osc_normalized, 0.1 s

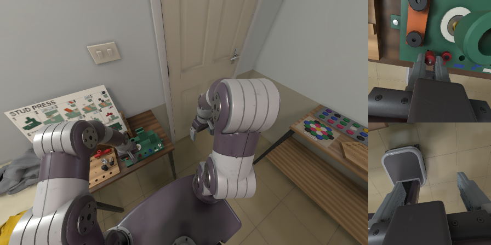R 276 -309 195, 0 0 -100, 0 -100 0, 94. L 431 60 38, 9 0 -100, 0 -100 0, 18. Base. Camera 7 -41 738, 54 -33 -77, -52 -86 0

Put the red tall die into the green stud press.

[0.000, 0.000, 0.000, 0.000, 0.000, 0.000, -1.00, 0.005, 0.001, -0.014, 0.000, 0.000, 0.000, 0.80, 0.000, 0.000, 0.000]
